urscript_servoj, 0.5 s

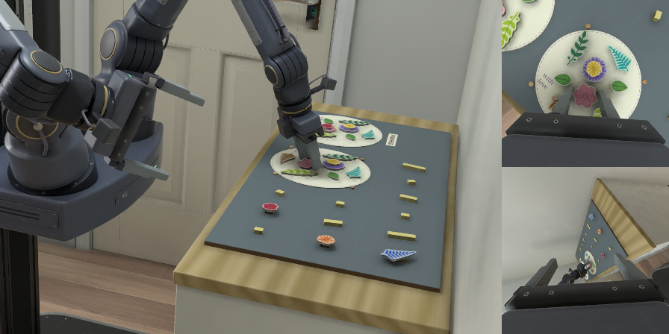R joints -32 -16 -72 114 40 62 159, 371 -344 247, 66 63 -42, -30 -29 -91, 110. L joints -36 41 -33 112 -36 26 81, 481 194 29, 28 24 -93, 65 -76 0, 48. Torso joints 454. Base. Camera 724 -1320 653, -22 89 -39, 96 27 8
servoj([-0.5559, -0.2848, -1.2614, 1.9970, 0.7019, 1.0809, 2.7709]) # right
rq_move(0) # right
servoj([-0.6341, 0.7107, -0.5803, 1.9549, -0.6322, 0.4530, 1.4149]) # left
rq_move(145) # left
set_torso([0.454])
set_base([0.000, 0.000, 0.0000])

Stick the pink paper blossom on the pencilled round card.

servoj([-0.6334, 0.7210, -0.5824, 1.9553, -0.6332, 0.4437, 1.4192]) # left
rq_move(132) # left
set_base([0.000, 0.000, 0.0004])
